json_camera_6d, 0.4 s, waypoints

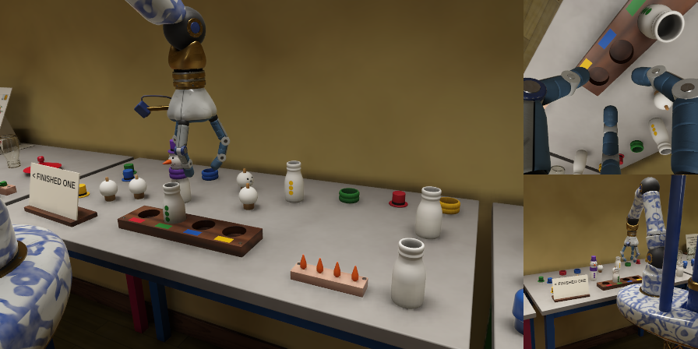R -127 -20 803, 4 95 31, 28 -31 91, 52, tips 0 -34 146, 29 17 146, -30 17 147. Base. Camera 392, -4 -95 -31
{"arm": {"position": [-0.127, -0.020, 0.803], "rotation": [-0.959, -0.053, 0.278, 0.281, -0.310, 0.908], "gripper": 0.052, "thumb": [0.000, -0.034, 0.146], "index": [0.029, 0.017, 0.146], "middle": [-0.030, 0.017, 0.147]}, "base": [0.000, 0.000, 0.000]}

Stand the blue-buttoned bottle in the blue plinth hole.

{"arm": {"position": [-0.087, -0.021, 0.771], "rotation": [-0.627, -0.218, 0.748, 0.778, -0.227, 0.586], "gripper": 0.052, "thumb": [0.000, -0.034, 0.146], "index": [0.029, 0.017, 0.146], "middle": [-0.030, 0.017, 0.146]}, "base": [0.000, 0.000, 0.000]}
